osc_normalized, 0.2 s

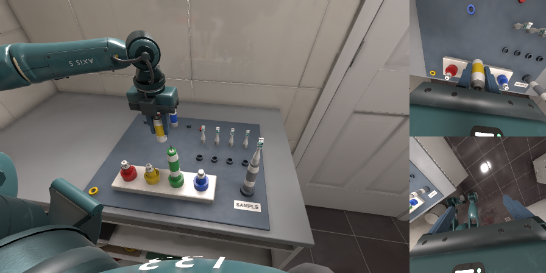R 395 -271 341, 0 0 -100, 0 -100 0, 110. L 393 338 151, 1 0 -100, 34 -94 0, 26. Base. Head 29 42. Camera 103 40 484, 65 36 -67, 48 -88 0

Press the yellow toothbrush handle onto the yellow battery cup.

[0.000, 0.000, 0.000, 0.000, 0.000, 0.000, -1.00, -0.261, -0.049, 0.048, 0.000, 0.000, 0.000, 0.98, 0.000, 0.000, 0.000, 0.000, 0.000]
